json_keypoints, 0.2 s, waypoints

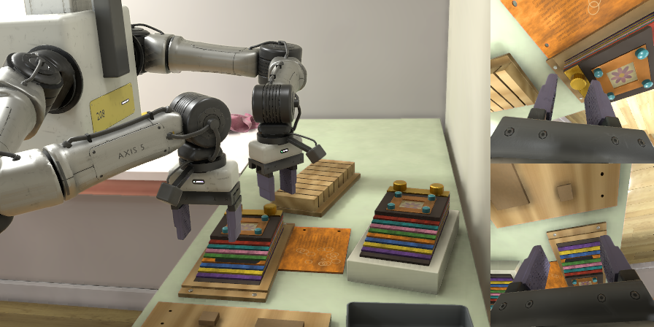R 407 -375 143, 0 0 -100, -100 0 0, 70. L 458 -86 101, -1 4 -100, -67 -74 -2, 40. Base. Camera 690 -1206 524, -24 92 -30, 97 23 -6
{"right": {"points": [407.2, -374.9, 262.7, 452.4, -375.0, 142.8, 362.4, -374.7, 142.6]}, "left": {"points": [459.5, -90.8, 221.1, 437.7, -108.7, 100.7, 477.8, -64.1, 101.8]}, "base": [0.0, 0.0, 0.000]}

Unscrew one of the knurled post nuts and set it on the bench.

{"right": {"points": [407.2, -374.8, 262.8, 452.5, -375.0, 142.9, 362.5, -374.8, 142.7]}, "left": {"points": [444.2, -88.0, 220.2, 417.9, -101.6, 100.1, 470.4, -72.5, 100.4]}, "base": [0.2, 0.0, 0.000]}
